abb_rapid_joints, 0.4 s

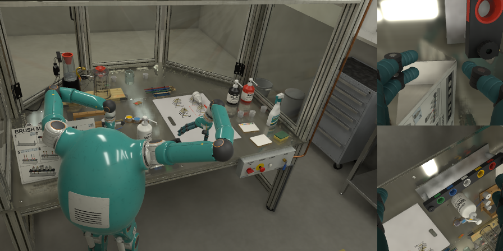R joints 74 131 -58 121 143 -83 -90, 244 -380 343, 4 41 -91, -20 90 39, 126, tips 0 -75 146, 12 74 147, -12 74 147. L joints 91 52 -76 127 -88 85 -60, 315 88 162, -1 0 -100, -90 -44 1, 53, tips 0 36 146, 12 -34 147, -12 -34 147. Torso joints 487. Base. Camera -1041 -424 1334, 81 5 -58, 13 -99 11
T_ROB_R: MoveAbsJ [73.9,131.5,-58.5,121.1,143.2,-83.1,-89.7], vmax, fine, tool0;
T_ROB_R: g_MoveTo 126.1;
T_ROB_R: Set_thumb [0.0,-74.9,145.6];
T_ROB_R: Set_index [11.5,73.7,146.7];
T_ROB_R: Set_middle [-11.5,73.7,146.7];
T_ROB_L: MoveAbsJ [91.1,51.5,-75.9,127.0,-87.6,84.7,-59.5], vmax, fine, tool0;
T_ROB_L: g_MoveTo 52.8;
T_ROB_L: Set_thumb [0.0,35.6,145.7];
T_ROB_L: Set_index [11.5,-34.3,147.1];
T_ROB_L: Set_middle [-11.5,-34.1,146.6];
Set_torso [487.2];
Set_base [0.0,0.0,0.0];

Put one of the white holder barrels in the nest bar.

T_ROB_R: MoveAbsJ [73.9,131.5,-58.4,121.1,143.1,-83.2,-89.6], vmax, fine, tool0;
T_ROB_R: Set_index [11.5,73.6,146.8];
T_ROB_R: Set_middle [-11.5,73.6,146.8];
T_ROB_L: MoveAbsJ [88.2,58.6,-75.6,113.8,-86.8,85.4,-71.0], vmax, fine, tool0;
T_ROB_L: g_MoveTo 56.4;
T_ROB_L: Set_thumb [0.0,37.4,145.7];
T_ROB_L: Set_index [11.5,-36.4,147.0];
T_ROB_L: Set_middle [-11.5,-36.1,146.5];
Set_base [0.0,-0.1,0.0];
